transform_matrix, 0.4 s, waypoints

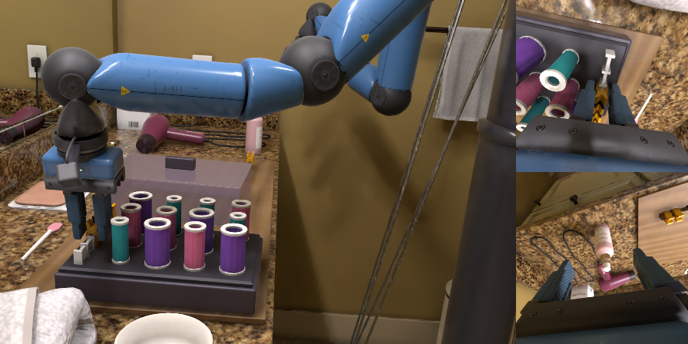R 355 -440 196, 39 -4 -92, 10 99 0, 94. L 616 370 90, 0 -17 -98, 100 0 0, 25. Base. Camera 356 1045 399, 4 -96 -29, -100 -6 6
right matrix: -0.915 0.101 0.390 0.355 0.092 0.995 -0.042 -0.440 -0.392 -0.002 -0.920 0.196; gripper: 0.094
left matrix: 0.002 1.000 -0.001 0.616 0.985 -0.003 -0.173 0.370 -0.173 -0.001 -0.985 0.090; gripper: 0.025
base: 0.000 0.000 0.000

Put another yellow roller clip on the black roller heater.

right matrix: -0.915 0.101 0.390 0.355 0.092 0.995 -0.041 -0.440 -0.392 -0.002 -0.920 0.196
left matrix: 0.011 0.999 0.052 0.611 0.988 -0.003 -0.153 0.351 -0.153 0.053 -0.987 0.152; gripper: 0.033
